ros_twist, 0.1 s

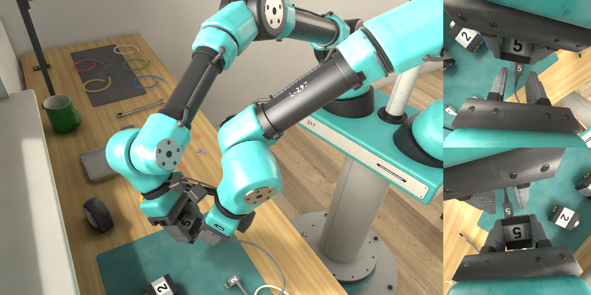R 739 -9 898, -24 45 -86, 88 47 0, 44. L 705 34 905, 17 -32 -93, -87 -49 1, 36. Camera 968 379 1493, -48 -58 -66, -78 63 0

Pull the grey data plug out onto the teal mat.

right_twist: {linear: {x: 0.000, y: 0.000, z: 0.000}, angular: {x: 0.00, y: 0.00, z: 0.00}}
right_gripper: {position: 0.034}
left_twist: {linear: {x: 0.013, y: -0.032, z: -0.032}, angular: {x: 0.00, y: 0.00, z: 0.00}}
left_gripper: {position: 0.036}
